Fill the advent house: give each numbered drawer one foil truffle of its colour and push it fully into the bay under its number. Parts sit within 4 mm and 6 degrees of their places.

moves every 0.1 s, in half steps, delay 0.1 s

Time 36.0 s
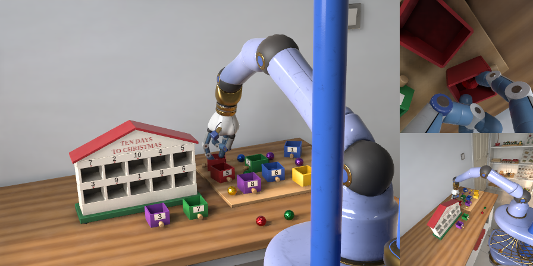C519 R505661665484597518436476573031t500528603i520510650m482509650e540569582

hold
R500496500i501501500
R501484498t500500501i502502500m498502500
R508474503m498502500
R532474517500502500500i502502499m498502499
R556484533500504500500t500500499i502502499m498502499
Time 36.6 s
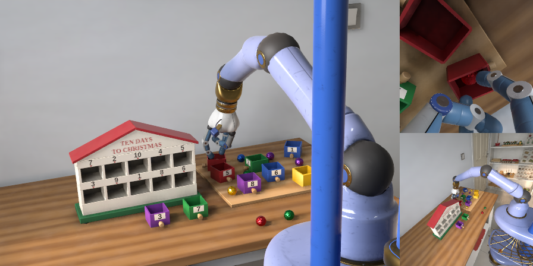C519 R506658665484597518436476573034t500528603i520511649m480511649e540568582

R570492541500504500500m498502500
R570500541500504500500i501501499m499501499e527516524
R558502532e521514519
R539500522500502500500t500500501i500500499
R517500511500502500500i499500499m500499499
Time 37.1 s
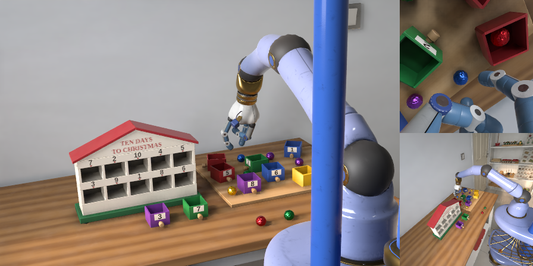C519 R522656675485597518438476575037t500529602i522513648m478513648e547571587

R505500504
Rt500500499
hold
R500502500
R501514498t500500501
R501528498
